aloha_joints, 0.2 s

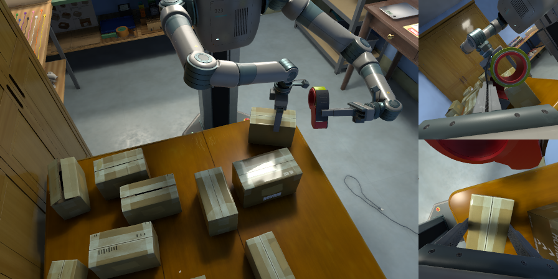R joints 93 3 -106 102 -91 75 -146, 490 92 121, 0 -1 -100, 90 -43 0, 103. L joints 49 46 -52 67 -28 92 -127, 594 233 218, -26 -97 0, -82 22 -53, 3. Torso joints 705. Base. Camera 1297 -395 1085, -63 14 -77, 27 96 -4
[0.858, 0.798, -0.907, 1.166, -0.484, 1.602, -2.219, 0.03, 1.620, 0.058, -1.842, 1.783, -1.583, 1.307, -2.551, 0.80, 0.705, 0.000, 0.000, 0.000]

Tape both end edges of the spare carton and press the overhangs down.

[0.833, 0.834, -0.896, 1.227, -0.471, 1.590, -2.211, 0.00, 1.614, 0.061, -1.836, 1.786, -1.593, 1.309, -2.047, 0.78, 0.705, 0.000, 0.000, 0.000]
